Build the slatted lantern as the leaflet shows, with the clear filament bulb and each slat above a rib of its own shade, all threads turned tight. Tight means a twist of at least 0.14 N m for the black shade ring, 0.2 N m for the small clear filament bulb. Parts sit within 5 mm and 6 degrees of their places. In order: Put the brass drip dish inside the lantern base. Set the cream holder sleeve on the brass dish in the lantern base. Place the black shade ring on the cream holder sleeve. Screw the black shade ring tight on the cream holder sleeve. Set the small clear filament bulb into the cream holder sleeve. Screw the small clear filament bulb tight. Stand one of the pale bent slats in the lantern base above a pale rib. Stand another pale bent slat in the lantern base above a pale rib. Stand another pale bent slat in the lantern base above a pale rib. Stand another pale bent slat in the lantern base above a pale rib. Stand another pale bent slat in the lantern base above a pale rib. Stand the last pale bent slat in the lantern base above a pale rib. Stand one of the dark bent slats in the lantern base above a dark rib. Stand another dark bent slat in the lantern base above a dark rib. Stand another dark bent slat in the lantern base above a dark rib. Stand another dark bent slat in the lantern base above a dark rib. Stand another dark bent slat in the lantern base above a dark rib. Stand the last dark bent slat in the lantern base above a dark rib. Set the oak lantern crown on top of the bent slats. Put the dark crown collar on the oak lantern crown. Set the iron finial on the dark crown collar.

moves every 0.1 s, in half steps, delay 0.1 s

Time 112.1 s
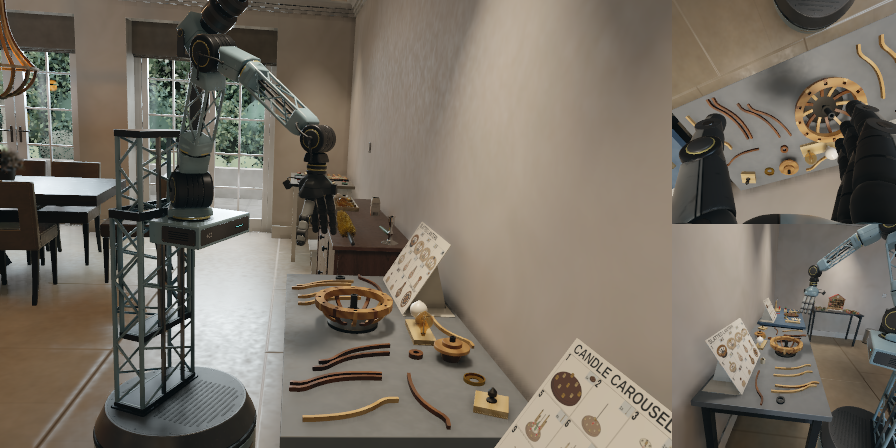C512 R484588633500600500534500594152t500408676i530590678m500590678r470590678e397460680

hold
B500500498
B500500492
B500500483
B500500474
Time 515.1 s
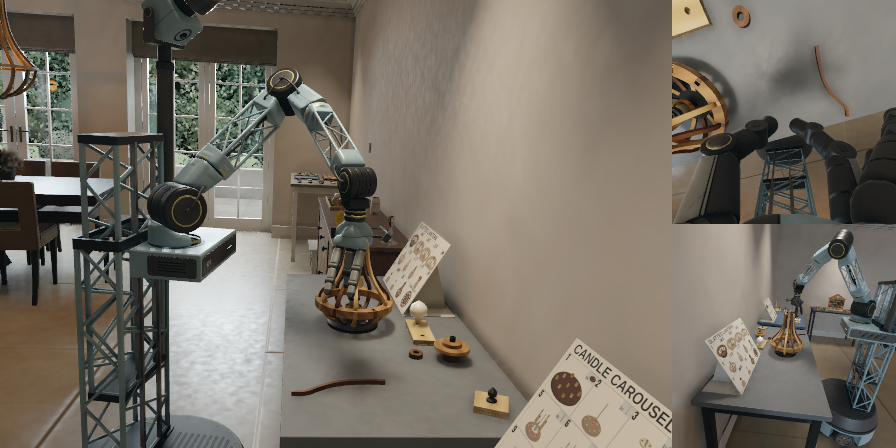C512 R514615593501600501476501403015t500480675i530625657m500518678r470625657e459486675

R486580424500458500500e560520418
R486582428498458500500e559526416
R486588428498458500500e559532414
R488592430500460500500e559540412
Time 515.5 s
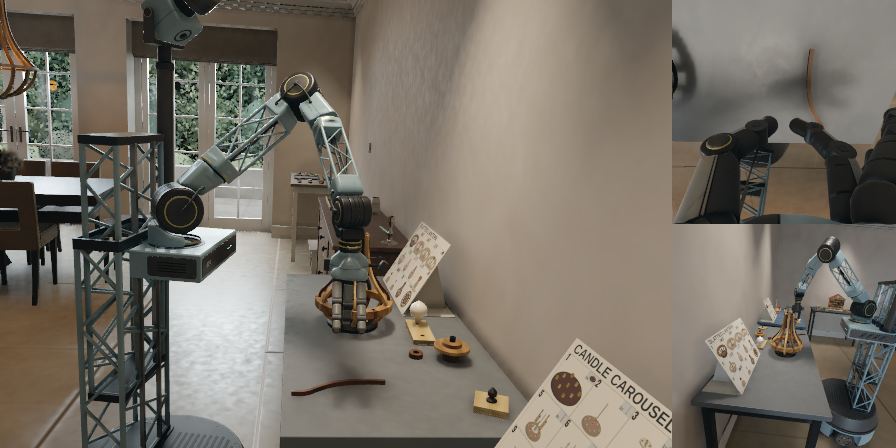C512 R511633577501600501508501400015t500480675i530625657m500518678r470625657e472491657

R486594432500462500500e555546410
R488578446500468500500e542540425
R493558462500478498500e528530445
R495536480498488498500e517518469
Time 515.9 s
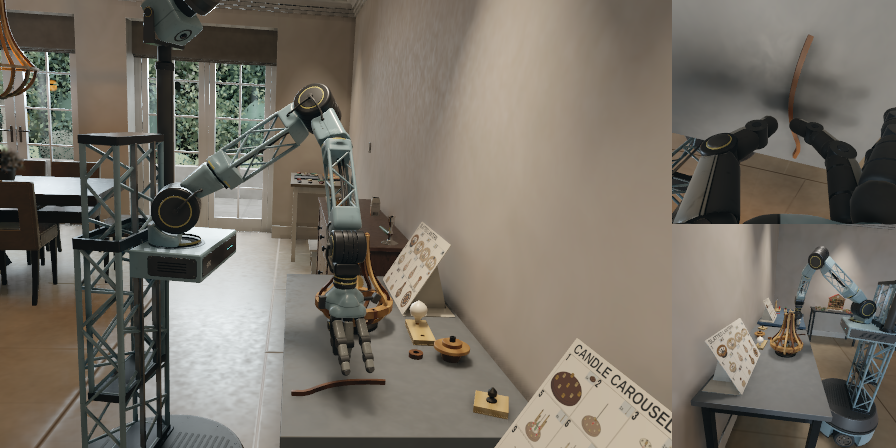C512 R509651563500600502535502406015t500480675i530625657m500518678r470625657e484500639

R498520490498494498500
R500510496
R500506498
hold
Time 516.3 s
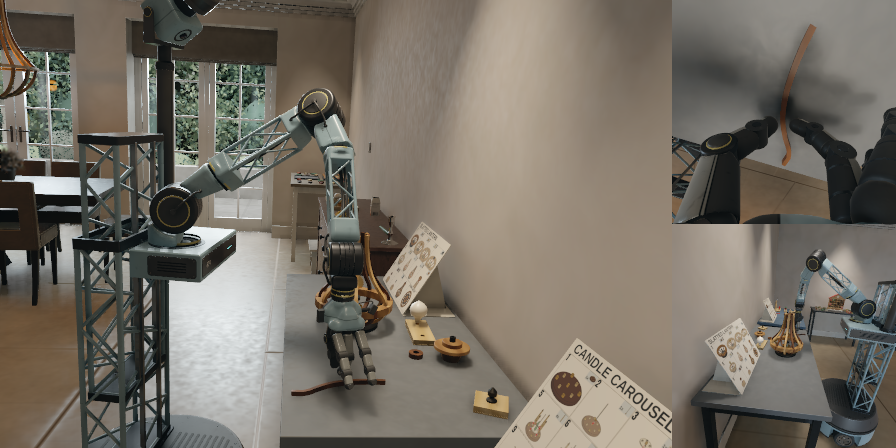C512 R508657560501600501541501409015t500480675i530625657m500518678r470625657e486502635

hold
R498510500
R498522502
R500534502
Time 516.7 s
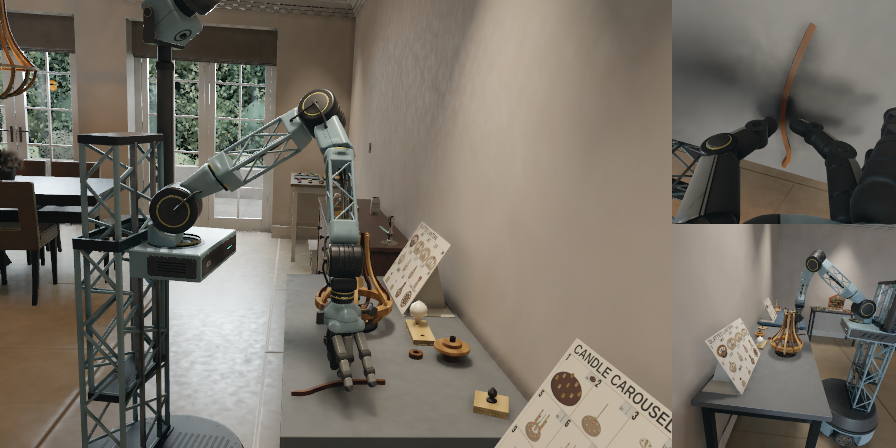C512 R508659560501600501541500409015t500480675i530625657m500518678r470625657e487503634

R502536500
R500530500
R500520500
R500510500
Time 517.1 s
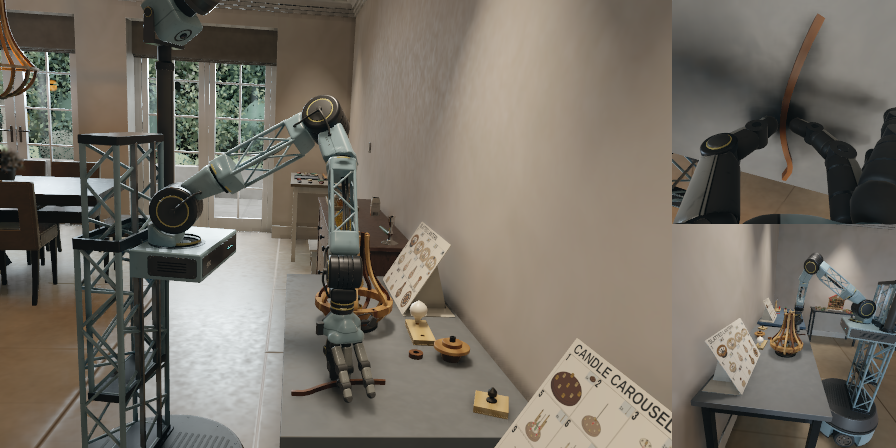C512 R508665561500600501541501409015t500480675i530625657m500518678r470625657e489507631

hold
hold
Rt500501500m500499500
R500502500t500504500m500495500
R500504500
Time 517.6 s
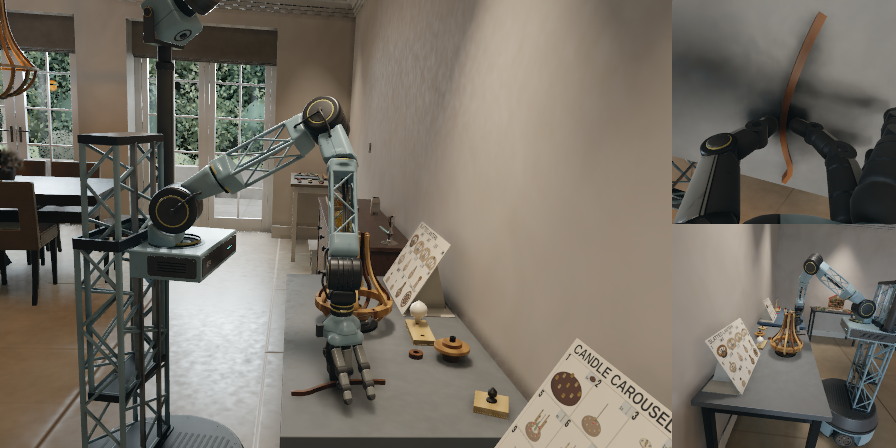C512 R508666561501600501541500409014t500480675i530625657m500517678r470625657e490508631

Rm500495500e504508506
Rt500504500m500495500
Rm500495500
Rt500501499i500499501m500496498r500499501
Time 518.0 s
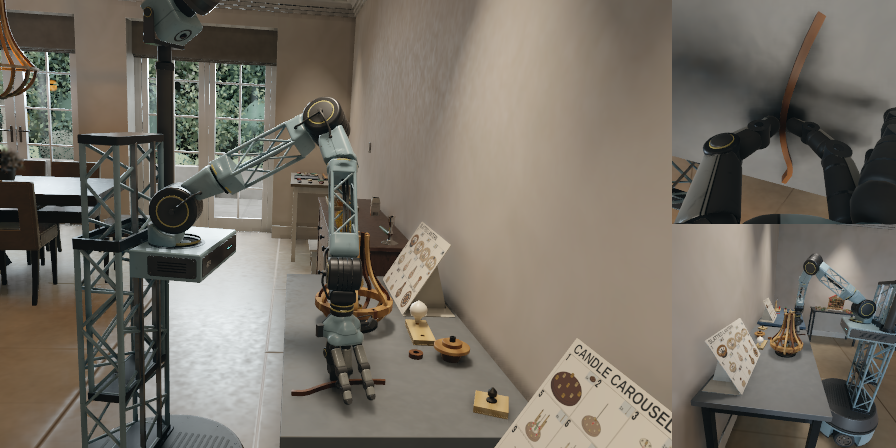C512 R508666561501600501541500409007t500483676i530625657m500513679r470625657e490508632

R500506500t500505498i500494505m500491496r500495505
R500504500t500508496i500493506m500487493r500493506
R500494500i500492506m500487494r500493506
R500484498500502500500t500509497i500492506r500492506
R498476496500508500500i500492506r500492506
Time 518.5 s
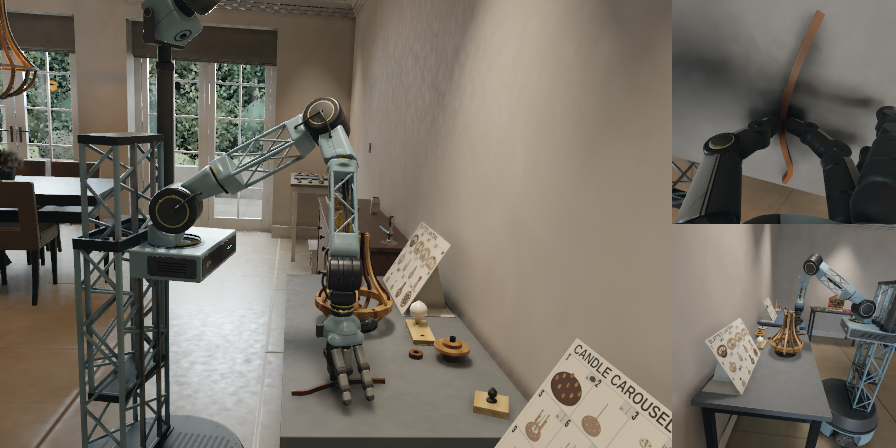C512 R508666561501600501541501409005t500483675i530618662m500511677r470619662e490508632

R498476492500518500500i500492505r500492506
R498480484500534500500i500492505r500492505
R495486474500552500500i500492505r500492505
R493488468500566500500i500492505r500493504e512522508
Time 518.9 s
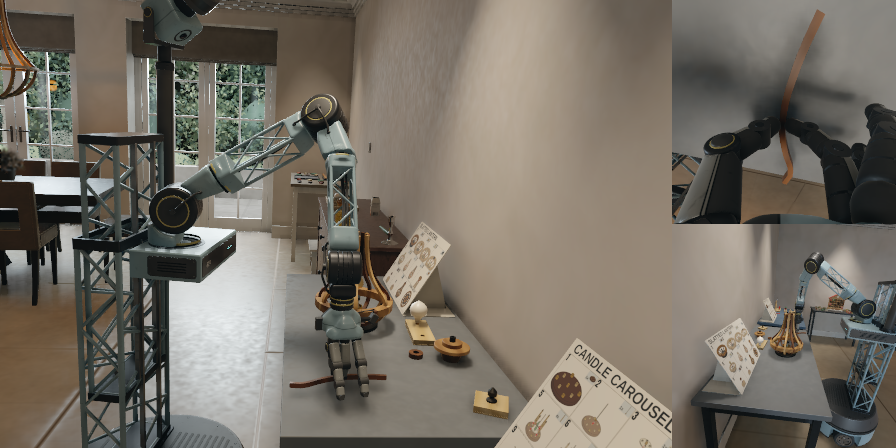C512 R508661559501600501528501404004t500483675i530608669m500511677r470610669e489506633

R493490466500572500500i500492505r500493504e516526510
R493490466500574500500i500491504r500494503e516526506
R491492464500576500500e516526500
R491492464500576500500i500496502r500496502e514526498
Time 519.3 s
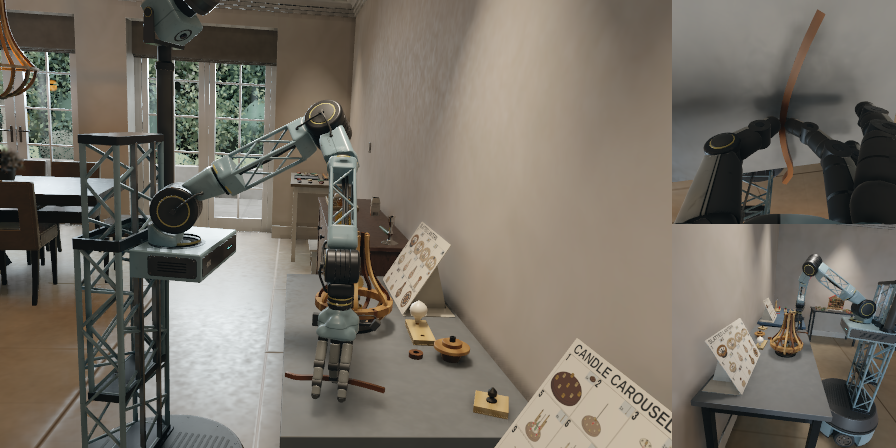C512 R507659552501600501478501402004t500483675i530599674m500511677r470601674e492511634

R493494464500574500500e514526498
R493494466500574500500r500497501e514528496
R493496466500576500500
R493496468500576500500
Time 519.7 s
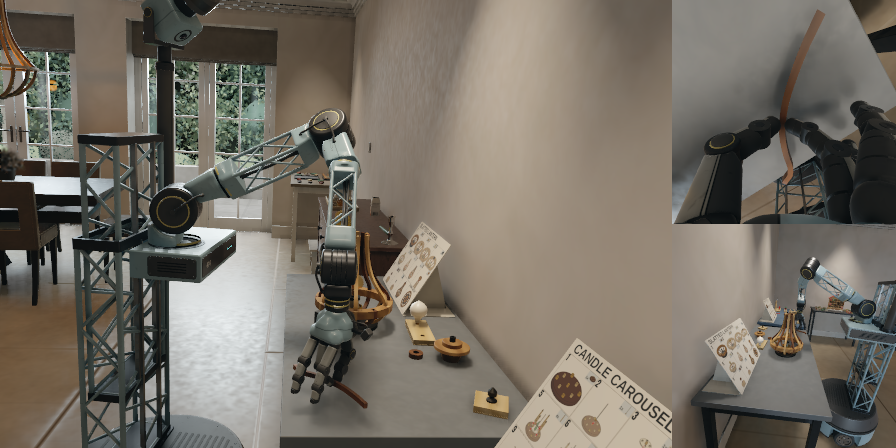C512 R505658544501600501430502429004t500483675i530595676m500511677r470597676e495517634

R493496466500574500500i500499500m500488495r500498500e516528494
R493498466500574500500
R493498466500576500500
R491500466500576500500e514530490
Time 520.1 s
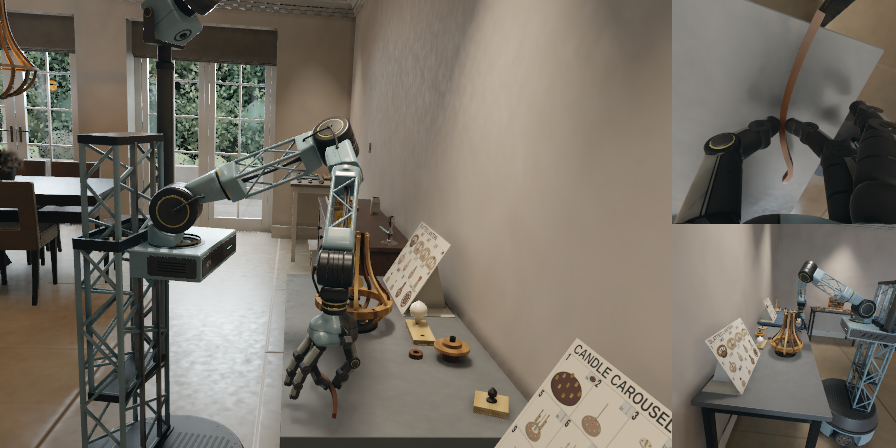C512 R504657538501600501403502476004t500483675i530594676m500511677r470594676e498522632

R493500466498574500500e514534492
R493504468500574500500e514534488
R493502464500576500500
R491506464500576500500
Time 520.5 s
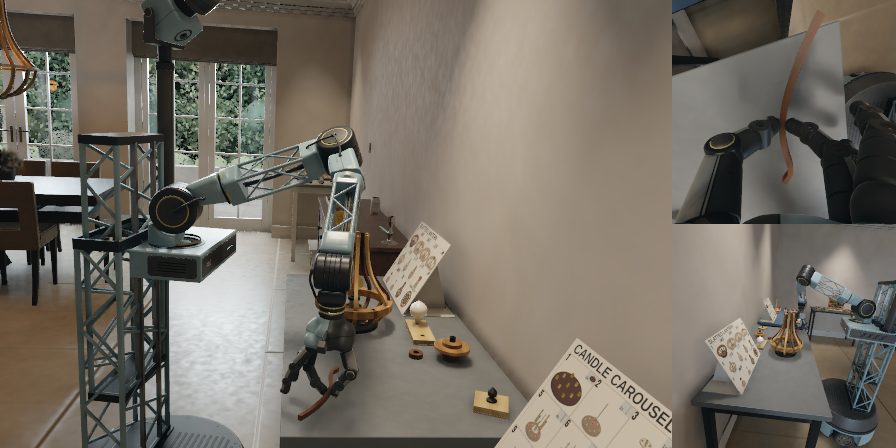C512 R502657531501600501405501531004t500483675i530594676m500511677r470594676e501529629

R493510466500574500500e511532478
R493516470500570500500e511536480
R495522474500562500500e512536484
R495526482500544500500
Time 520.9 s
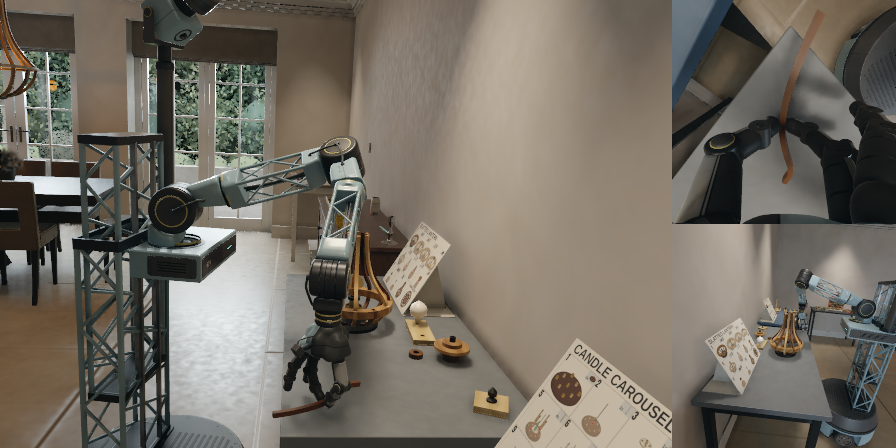C512 R501659523501600501434500575004t500483675i530594676m500511677r470594676e503535625

R498526490500524500500
R498526498500510500500
R500522502
R500512500
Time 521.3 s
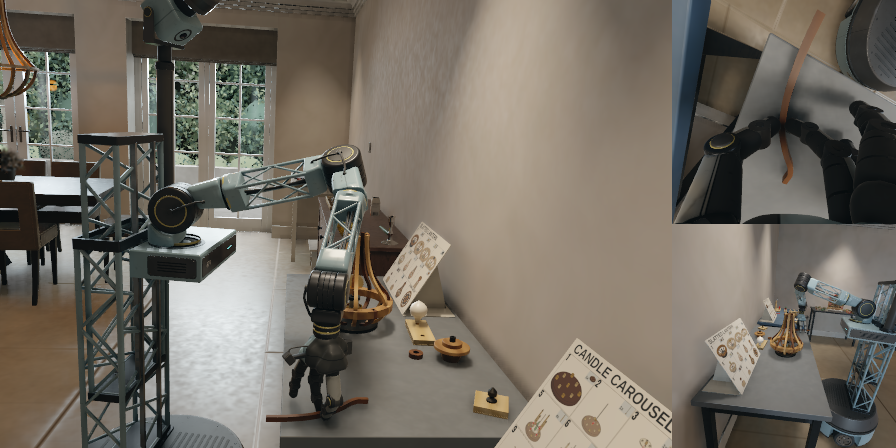C512 R500665521501600501453500588004t500483675i530594676m500511677r470594676e505540622

hold
hold
hold
R500502500500502500500t500504499m500494498
Rt500499500m500499500
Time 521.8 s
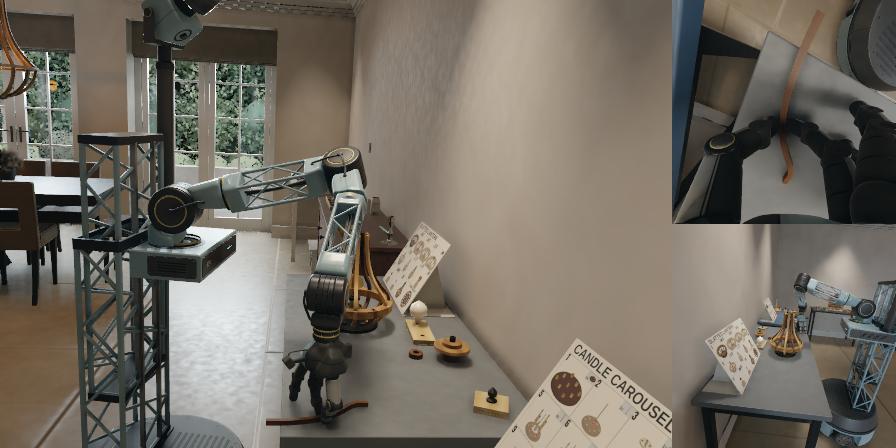C512 R500666521501600501453500588004t500483675i530594676m500511677r470594676e505541621

Rm500501500
R500498500
R500486500t500499500m500501499
R500474500500498500500t500498500i500502499m500501499r500502499
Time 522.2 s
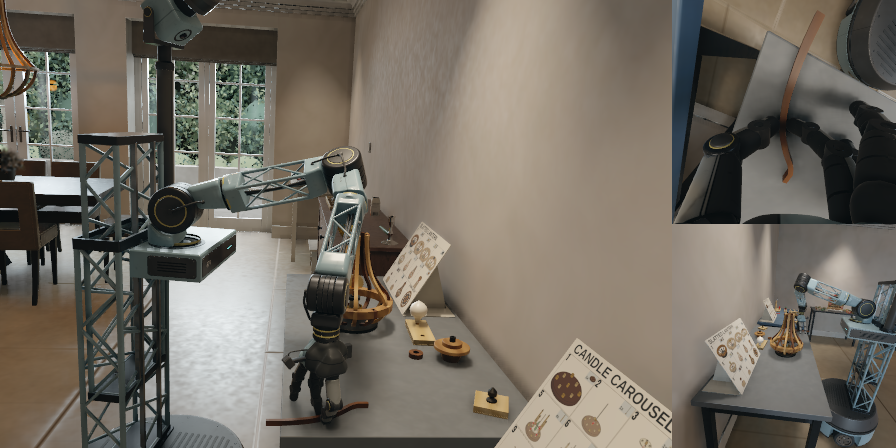C512 R500666521501600501454500589008t500482675i530594676m500513678r470594676e505541621

R498464500500488500500t500494500i500506497m500506500r500506498e494480508
R496462498500476500500i500517491m500508500r500518491e492474506
R490462498500456500500i500520488m500507501r500517490e490468500
R484460494500440500500i500519488r500516490e486460494
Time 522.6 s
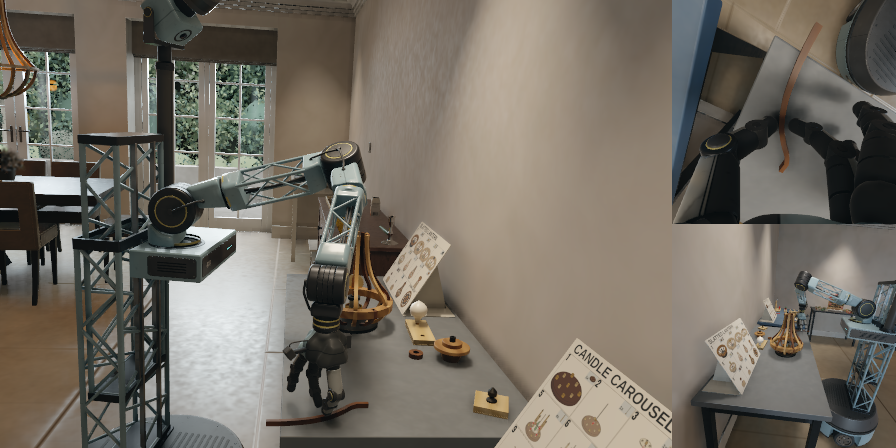C512 R500660521501600501446500584016t500478675i530601673m500518677r470601673e503537622

R478464493500430500500i500513490r500514490e484456488
R476468493500426500500i500510493r500512491e484458486
R474474493500424500500i500506495e484460484
R472480493500424500500e481460481
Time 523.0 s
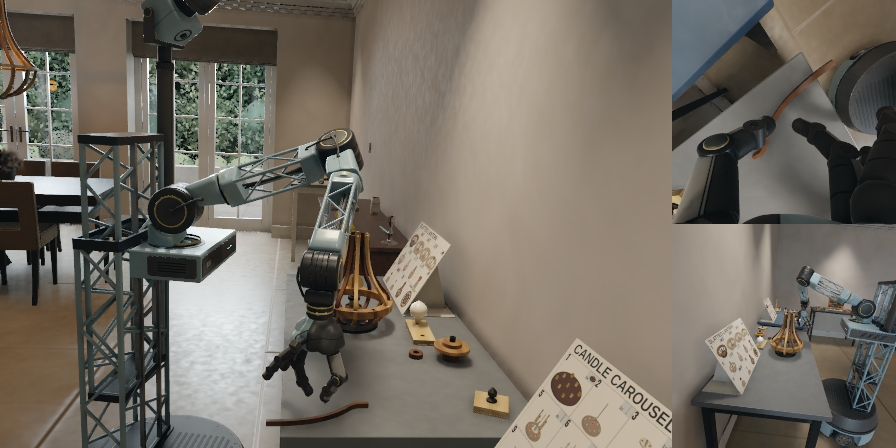C512 R496652520502600501413501549022t500476675i530621660m500521678r470621660e500528621

R470486493500424500500e481464479
R470490493500424500500i500501499r500501499
R470496493500424502500
R470500491500424502500e483470473
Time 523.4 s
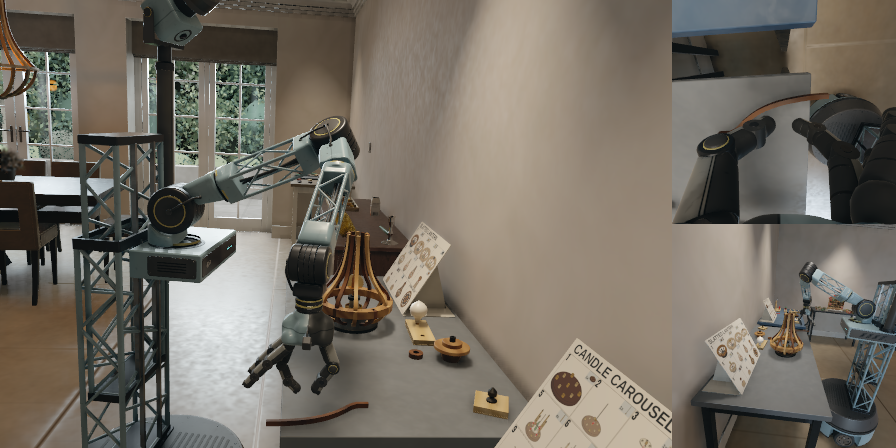C512 R490649518502600501400502495022t500476675i530624657m500521678r470624657e496520616

R472504493500424500500e483474471
R470508493500424500500e481476469
R470514493500424500500e481478467
R470518491500424500500e481480463
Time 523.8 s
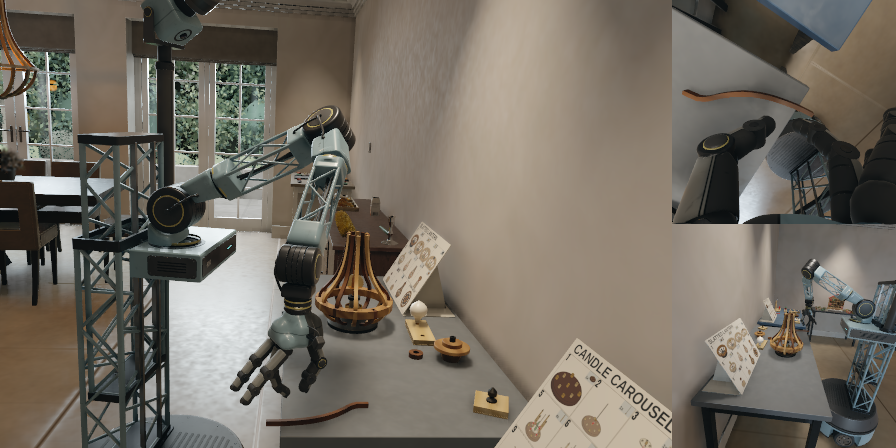C512 R483650516501600501418502443022t500476675i530625657m500521678r470624657e492514609

R472522493500424500500e481482461
R472524493500424500500e481484459
R472528493500424500500e483488457
R474532493500428500500e483492457
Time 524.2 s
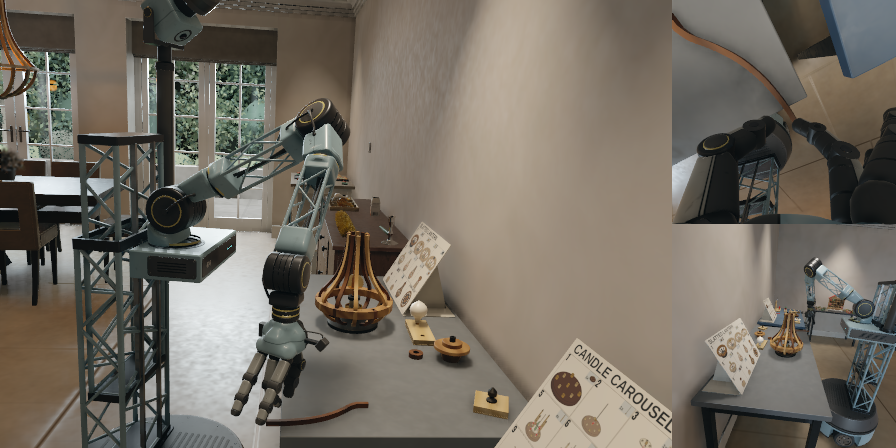C512 R477654514501600501461501408022t500476675i530625657m500521678r470624657e488510601

R480534495500440500500e487498460
R486534498500454500500
R494536500500474500500
R498538500
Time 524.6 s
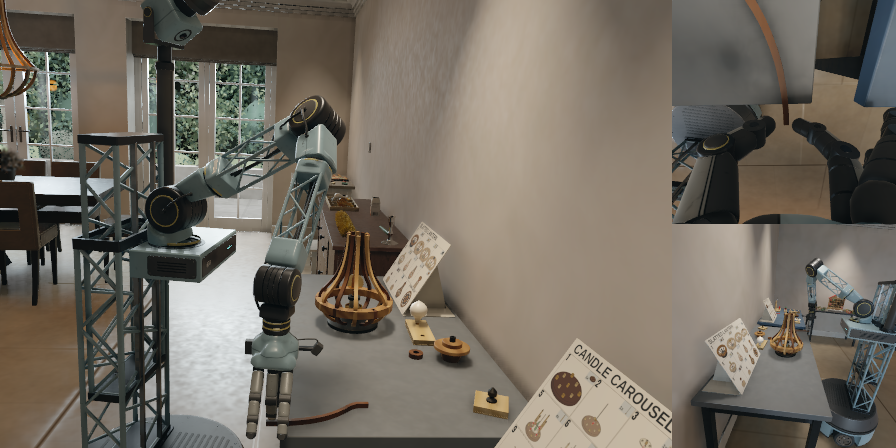C512 R473661513501600501505501400022t500476675i530625657m500521678r470624657e485509592

R500530500
R500520500
R498510500
R498506500
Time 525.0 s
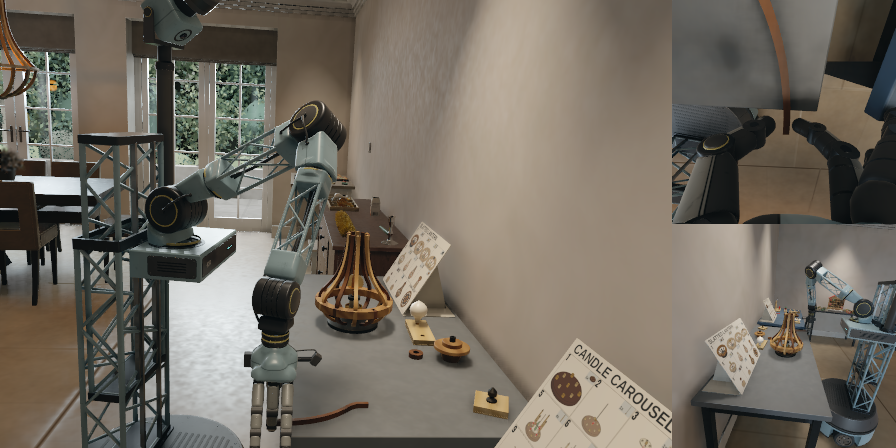C512 R473668513501600501509501400022t500476675i530626656m500521678r470624657e486513589

R500504500i500498502
hold
Ri500497503
hold
Rt500501500m500498500
Rt500504500i500498502m500495500
hold
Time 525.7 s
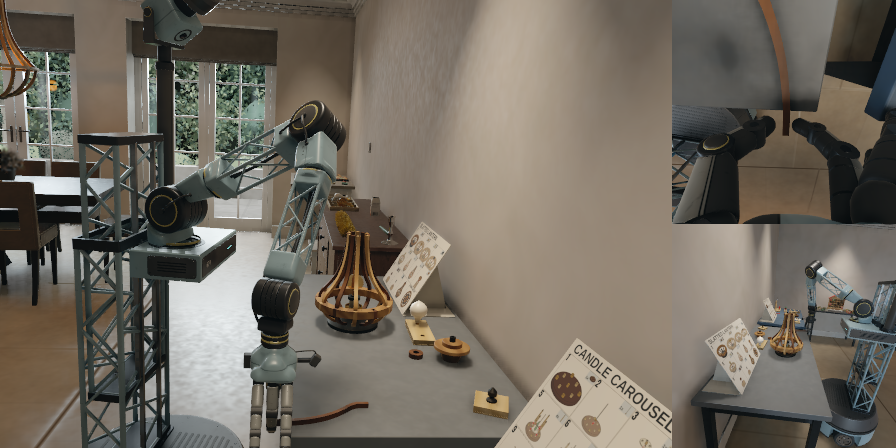C512 R473668513501600500509500400022t500476675i530626655m500521678r470624657e486512589

Rt500504501m500495500
Rt500504501m500495500
Rt500504500m500495500
Rt500505500m500495500
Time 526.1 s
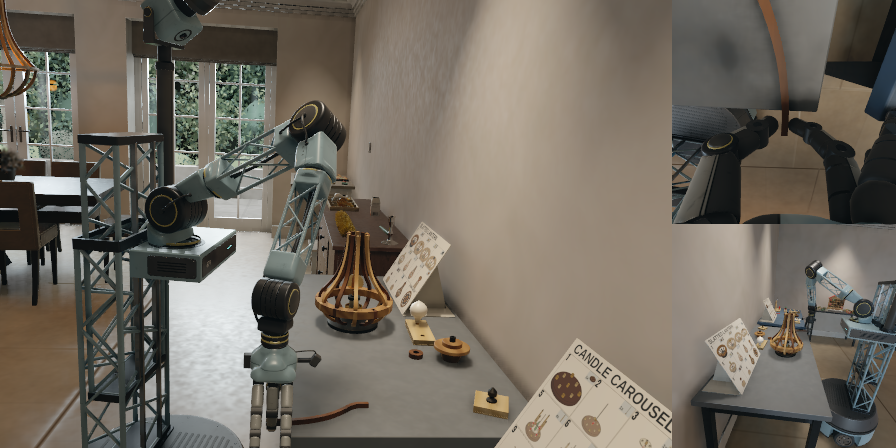C512 R473668513501600500509500400011t500481676i530627655m500515678r470624657e486512589

Rt500506500m500495500
Rt500501499m500497499
Rt500502499i500496504m500496498r500496504
R500500500i500494505r500494505
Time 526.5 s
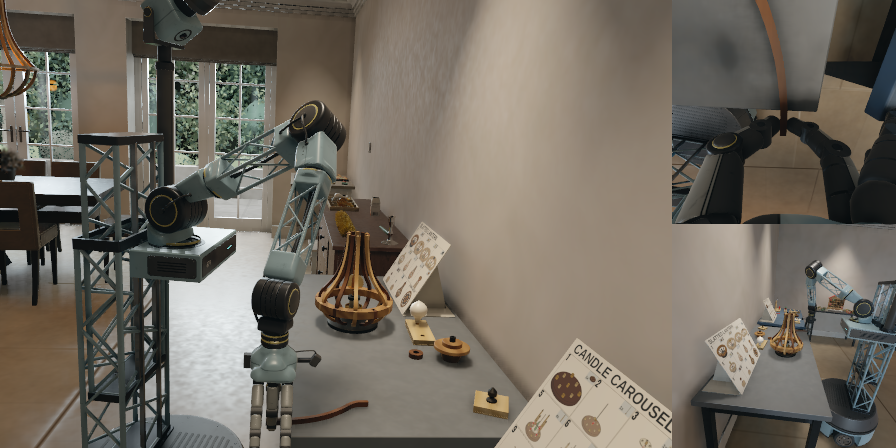C512 R473668513501600500509500400006t500484677i530627655m500513679r470624657e486512589

R500492500i500493506r500493506
R500480500t500502499i500493506
R502464502r500495504e499486520
R506448502
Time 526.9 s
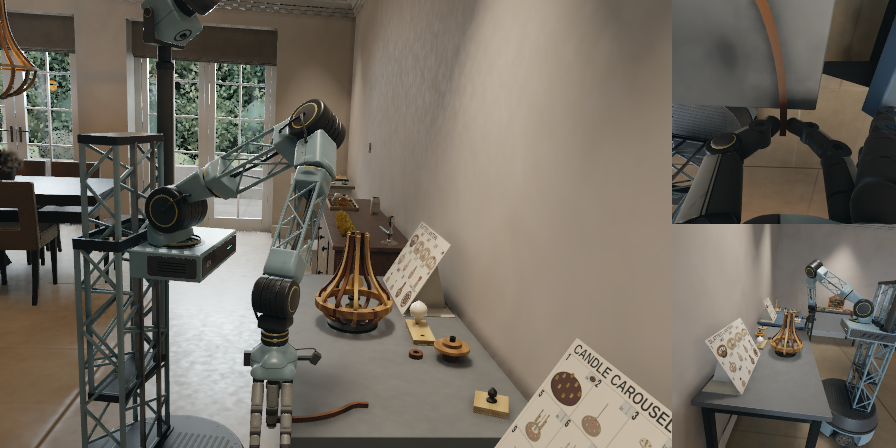C512 R473666513501600500508500400006t500483676i530619662m500512678r470618663e485511589

R514426502
R522406499
R534398501500500500500e484454559
R544400505e488462560
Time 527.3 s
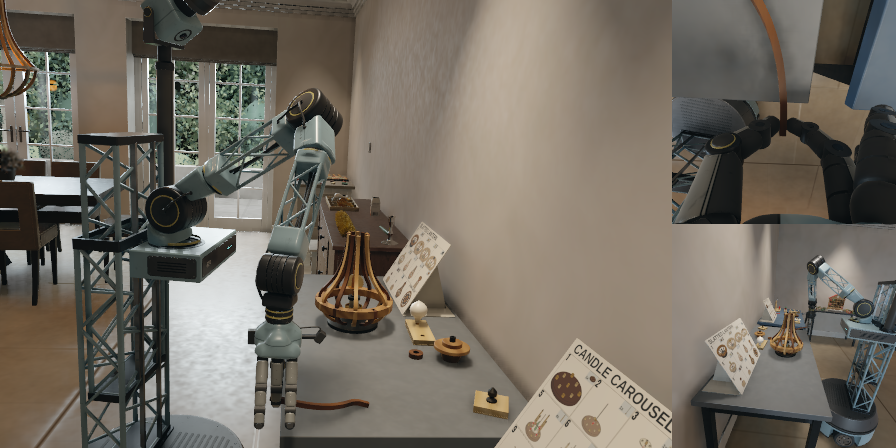C512 R475651513501600501508501400006t500483676i530615665m500512678r470614665e482503597

R556406506e492470556
R564410504e492476550
R574420504e497486544
R582428505e501492538
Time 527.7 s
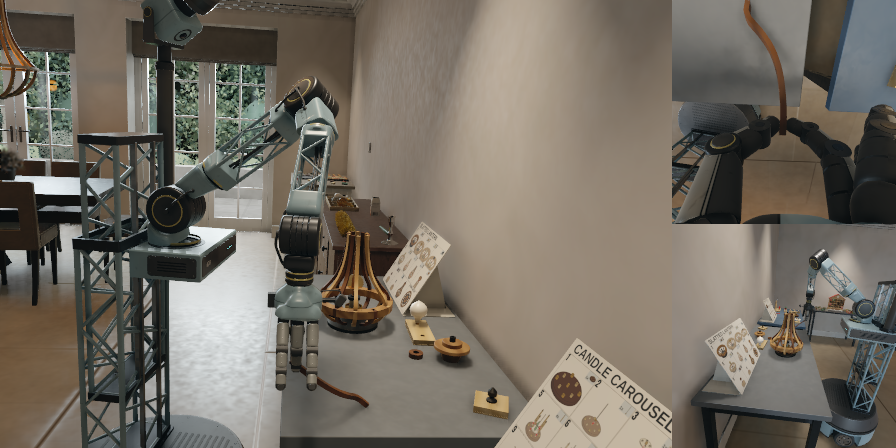C512 R486631514501600500508500400006t500483676i530615665m500512678r470614665e480496609

R584440507e505500530
R580450510500498500500e505504524
R563460518500488500500e497494524
R543464533500474498500e487480526
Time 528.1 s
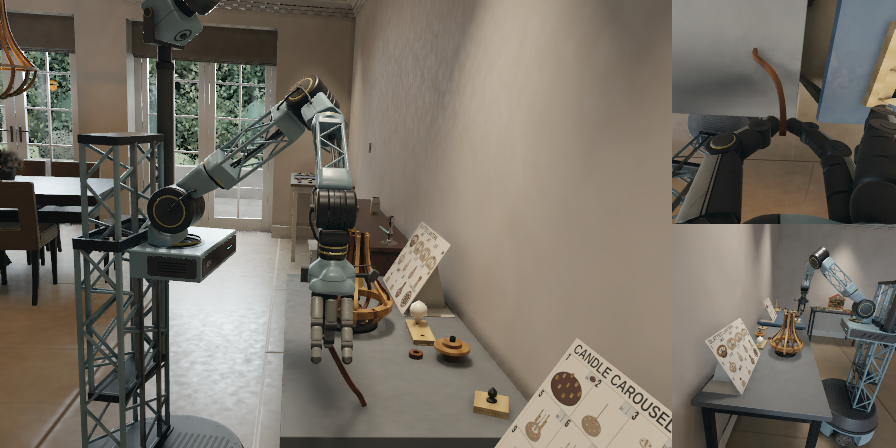C512 R501619516500600500508500400006t500483676i530615665m500512678r470614666e480495616

R536462555500460498500
R536460573500446500500
R539456585500436500500
R539456587502432500500
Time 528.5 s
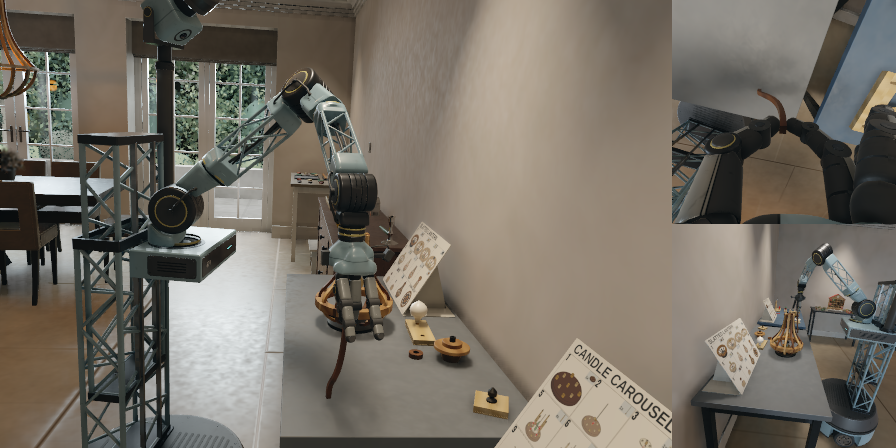C512 R511609527501600500535500406006t500483676i530615665m500512678r470614666e475489624

R535456589502430500500e449454542
R533460591500430500500
R531462593500428500500
R529464591502428500500
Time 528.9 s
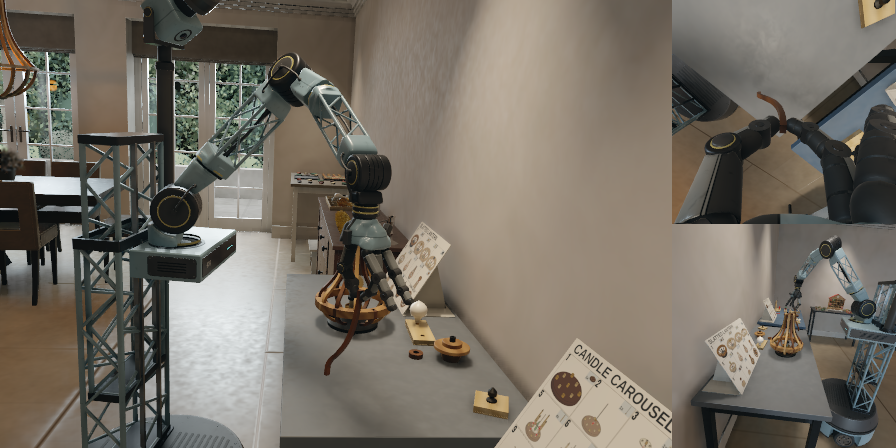C512 R519600545501600500577499436006t500483676i530615665m500512678r470614666e464478633

R525466589502428500500e449464522
R523468591500428500500
R521470593500426500500
R521472591500426502500
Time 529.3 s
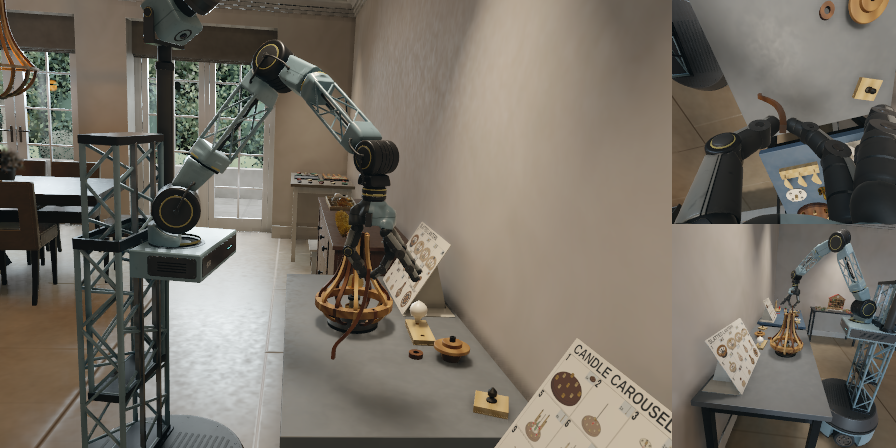C512 R524593565501600500599499484006t500483676i530615665m500512678r470614666e452470638

R519474591502428502500
R517474594502428500500e458478511
R515476594500426500500
R513478596500426500500
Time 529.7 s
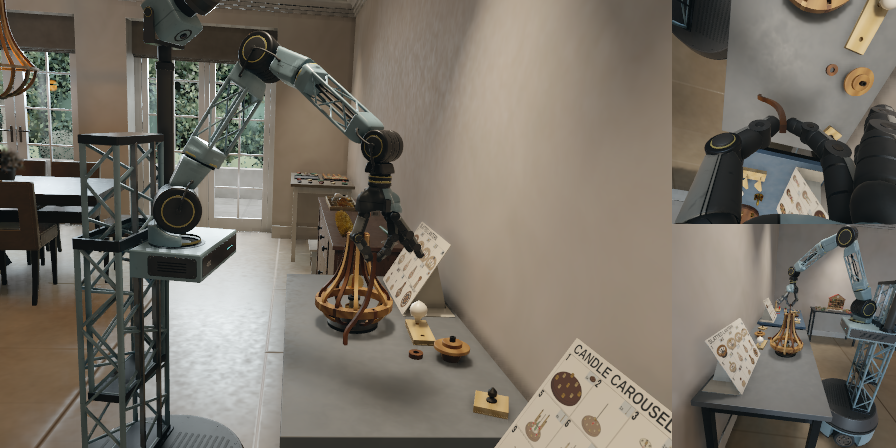C512 R528587584500600501593499537006t500483676i530615665m500512678r470614666e442464640

R511482596500426500500
R509482596502428500500
R505482598500428502500
R505486600500428502500
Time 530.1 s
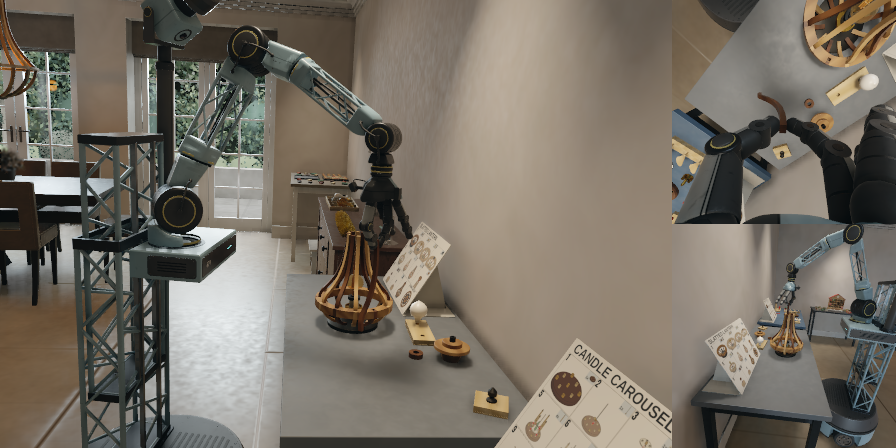C512 R530583604500600500560499580006t500483676i530615665m500512678r470614666e434460641

R501488602500428500500e476492513
R499492602502428500500
R495496604500430500500
R495498604500432500500
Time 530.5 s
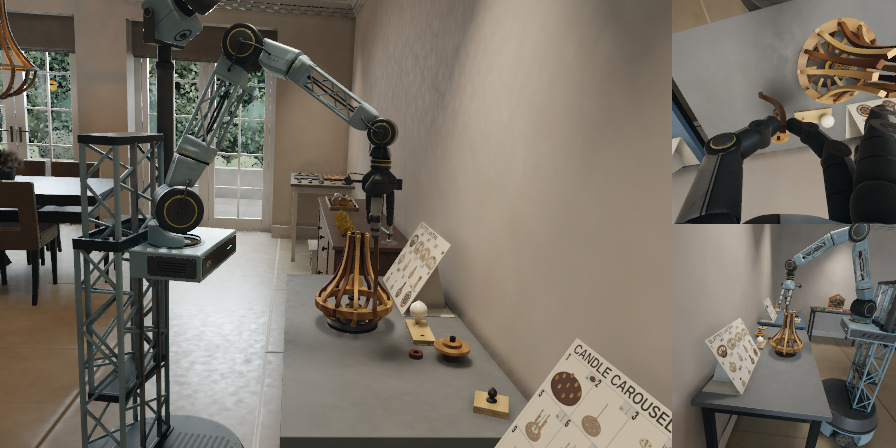C512 R530581626500600500511500599006t500483676i530615665m500512678r470614666e429459643

R489504600500436500500
R487508592502442500500
R488512570502454500500
R489512548500468500500
